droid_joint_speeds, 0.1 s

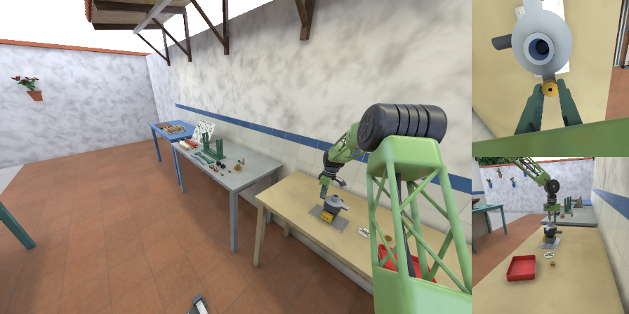R joints -16 44 86 0 50 -63, 923 243 131, 0 0 -100, -98 20 0, 25. Torso joints 587. Base. Camera 16 247 740, 74 51 -43, 57 -82 0

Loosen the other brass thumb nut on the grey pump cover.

[0.00, 0.00, 0.00, 0.00, 0.00, -1.51, 0.79, 0.000, 0.000, 0.000, 0.00]
